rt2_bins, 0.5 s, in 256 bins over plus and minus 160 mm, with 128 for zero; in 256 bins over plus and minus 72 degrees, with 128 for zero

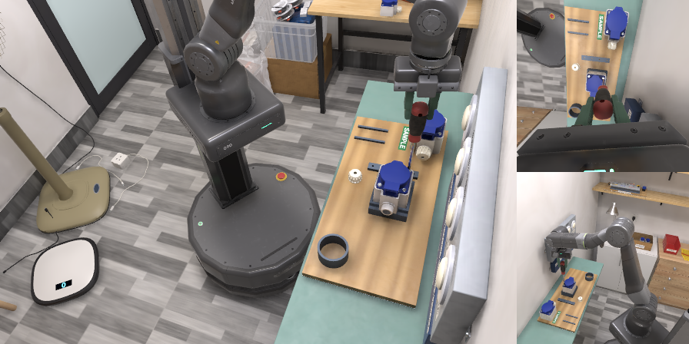R 562 215 1097, 0 -1 -100, 66 75 0, 31. Base. Camera 1000 -320 1750, -60 23 -77, 52 84 -15

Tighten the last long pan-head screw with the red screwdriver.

0 128 128 123 128 128 159 255 128 128 128
